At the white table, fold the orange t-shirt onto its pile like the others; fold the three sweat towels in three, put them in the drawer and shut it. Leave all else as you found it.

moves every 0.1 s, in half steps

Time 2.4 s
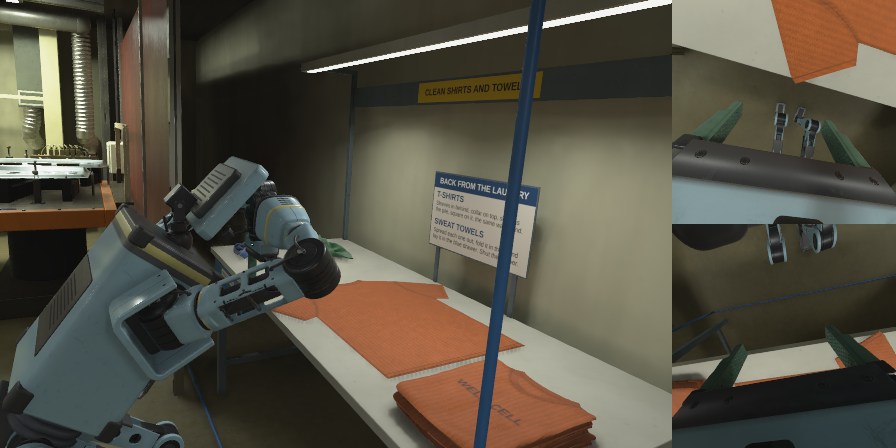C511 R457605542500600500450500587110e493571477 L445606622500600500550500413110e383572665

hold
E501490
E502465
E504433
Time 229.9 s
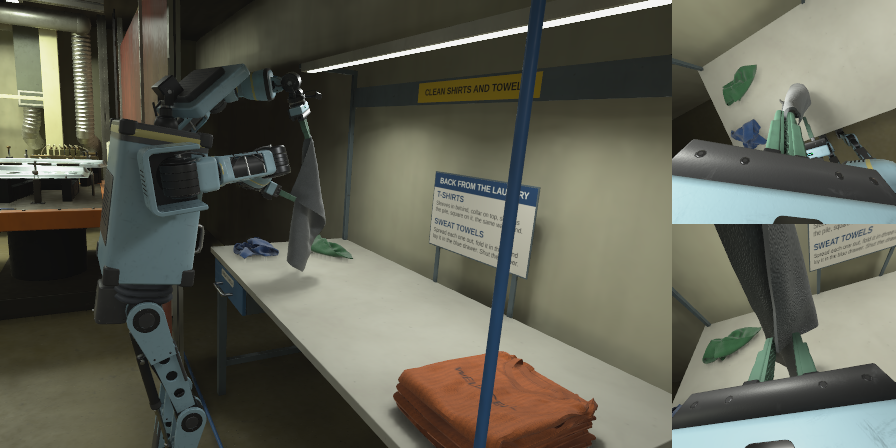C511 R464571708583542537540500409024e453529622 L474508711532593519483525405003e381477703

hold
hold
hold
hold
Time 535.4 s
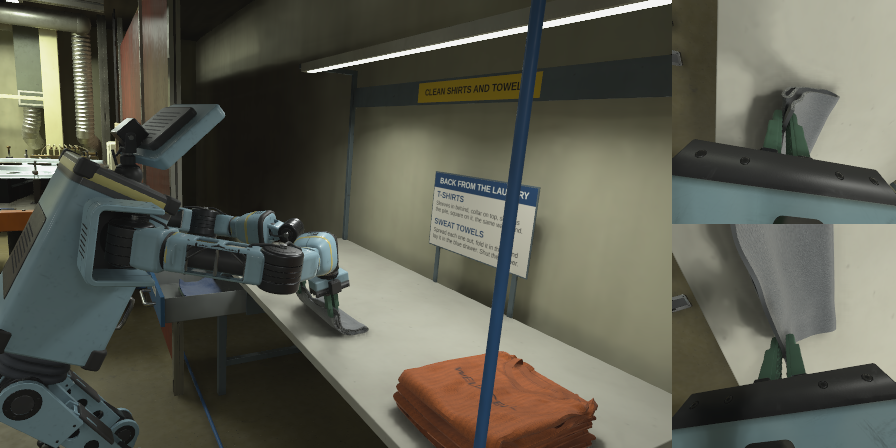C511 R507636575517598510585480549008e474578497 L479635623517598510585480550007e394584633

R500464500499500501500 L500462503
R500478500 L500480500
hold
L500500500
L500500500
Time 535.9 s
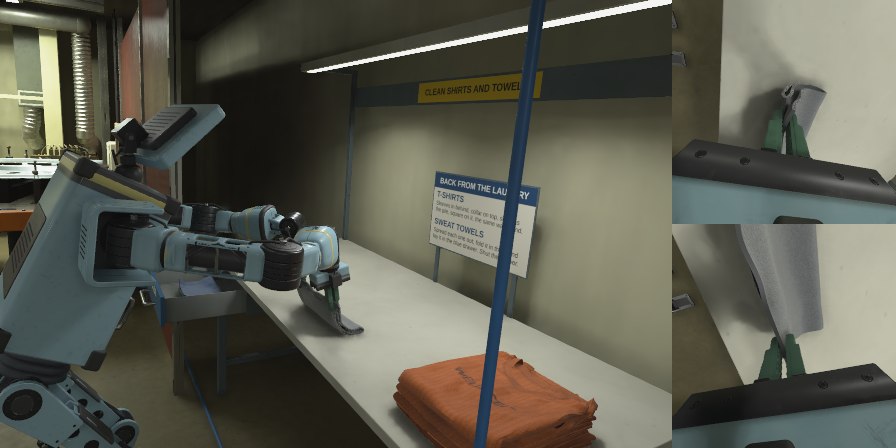C511 R507632575517598510585481550008e474576497 L479631623516598510585481550007e394581633

hold
hold
hold
R500480500499500501500 L499482501
R499462499499500504500 L499462501499500501500
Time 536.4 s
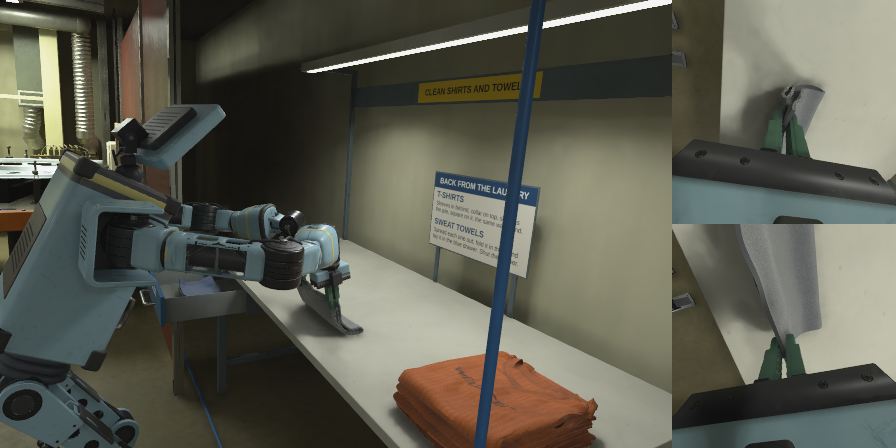C511 R507629575516598509585482550008e474575497 L479629623516598510585481550007e394581633

R497452500 L499450501497500503500
R496454502497500503500 L496454502498500506500
R491458508496500504500e501474514 L491458508
R485462514496500504500 L484462512499500504500
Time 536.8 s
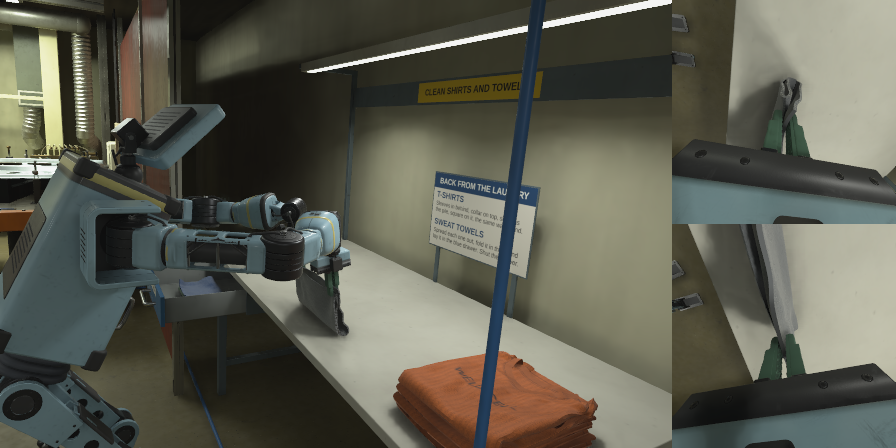C511 R505620576513599508585485550008e475570499 L478619624513599508585485550007e395575634

R469464526496502504500 L470466527498500506500
R457468536498502506500 L460468539496500504500
R451478542498500506500 L453478544496500504500
R453488544 L452488545498502506500e466512553
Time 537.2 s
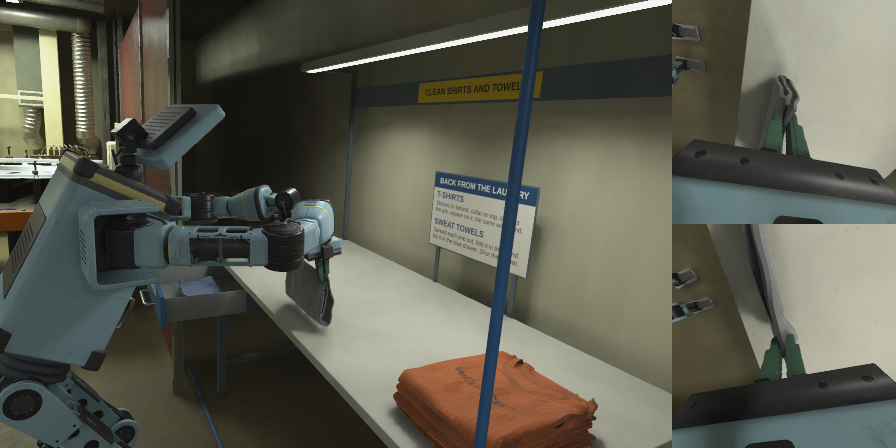C511 R497614584509599506586489550008e475567506 L469613632510599506586489550007e390574644

R452494545497502503500 L452496545
R452496545 L452498545
R447496547 L449498548499500501500
R446498548499500501500 L449498548
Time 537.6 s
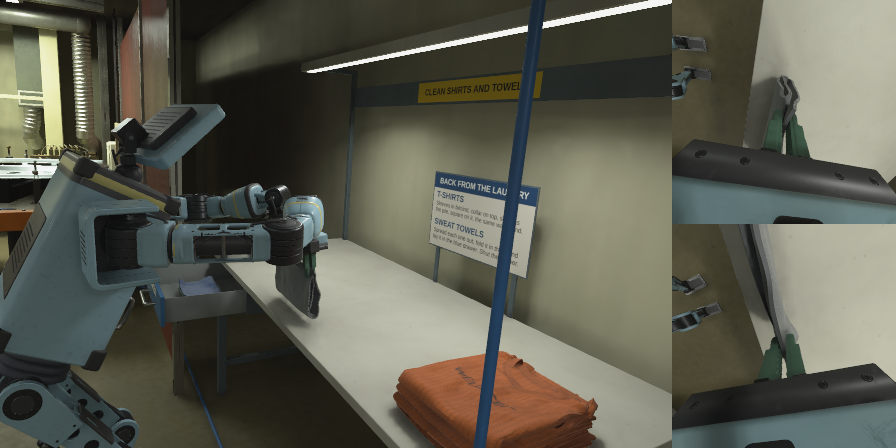C511 R486613594508600505587490549008e473567515 L459613642509600505586490549007e382577655

R446498548 L449498551499500504500
R448498550500502503500 L448498550
R448498550500502503500 L446500548499502501500e449492548
R446500548 L446500548499502501500
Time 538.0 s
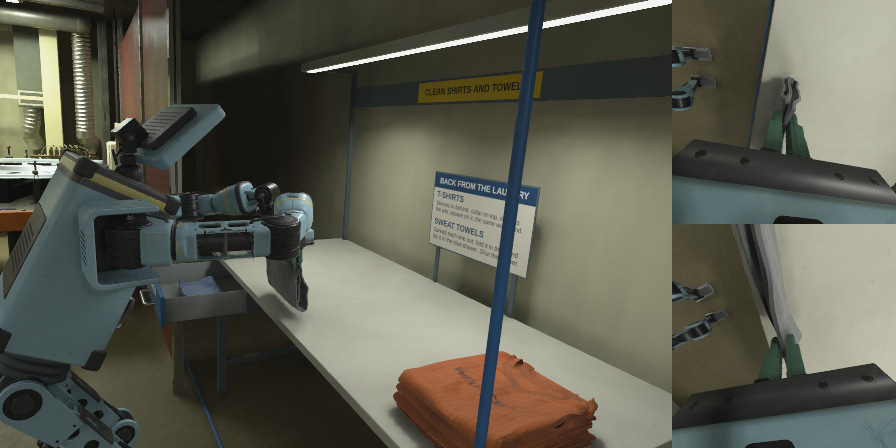C511 R475613605507600504587492548008e471566526 L448612653507600504587492549007e371577666

R446500546499500501500 L448498550
R449500545 L450500547500500503500
R449500545499502501500 L452500545500502503500
R449500543 L451500542
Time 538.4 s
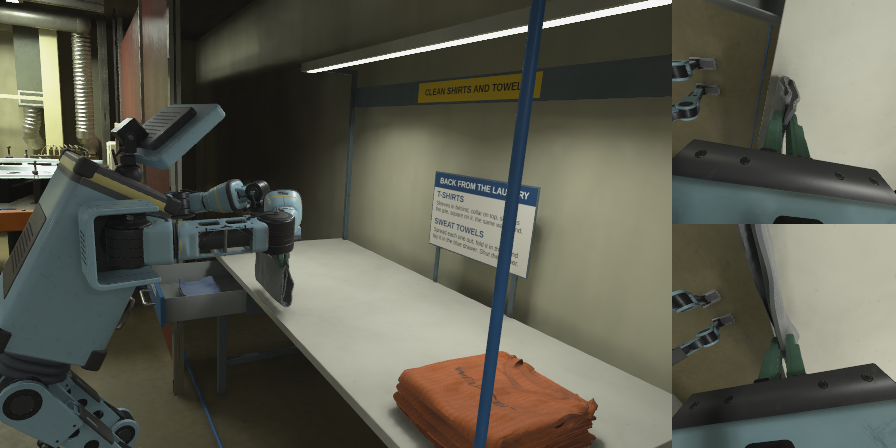C511 R464613615506600503588493548008e466566536 L437612663506600504588493548007e361577673

R450498541 L451500542497502503500
R453498538500500503500 L453500541
R455500535 L455500538
R457500534 L458500535
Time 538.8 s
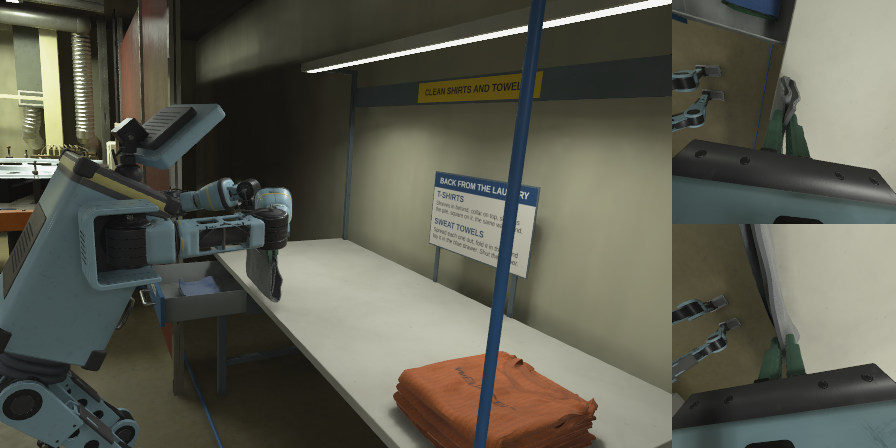C511 R454613624505600503588494548008e461566545 L427612672505600503588494547007e351578678

R458500532500502500500 L461500535500500503500
R462500531 L462500533500502503500
R465500528499502501500 L466500529
R469500523 L470500524
